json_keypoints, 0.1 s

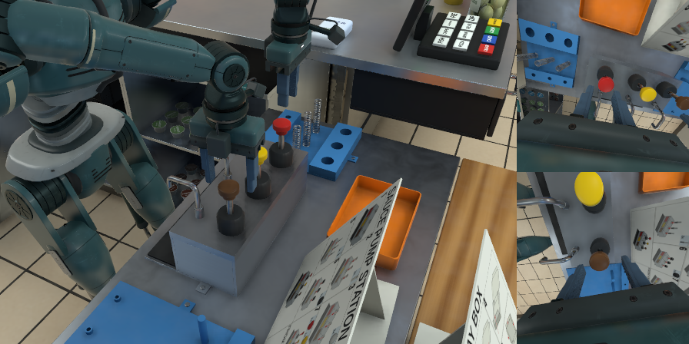R 460 -100 1041, 1 -1 -100, 99 12 1, 66. L 462 131 1084, -1 -1 -100, 2 -100 1, 34. Base. Camera 790 -630 1567, -36 69 -63, 89 45 -1
{"right": {"points": [459.1, -98.5, 1161.5, 417.9, -105.0, 1041.1, 503.0, -94.7, 1041.9]}, "left": {"points": [462.5, 131.9, 1204.3, 462.2, 104.1, 1084.5, 460.9, 157.9, 1084.1]}, "base": [0.0, 0.0, 0.000]}

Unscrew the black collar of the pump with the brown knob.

{"right": {"points": [453.6, -97.4, 1125.5, 412.1, -101.4, 1005.1, 497.7, -96.3, 1005.9]}, "left": {"points": [462.6, 132.0, 1204.0, 462.2, 104.2, 1084.2, 460.9, 157.9, 1083.8]}, "base": [-0.1, 0.0, 0.000]}
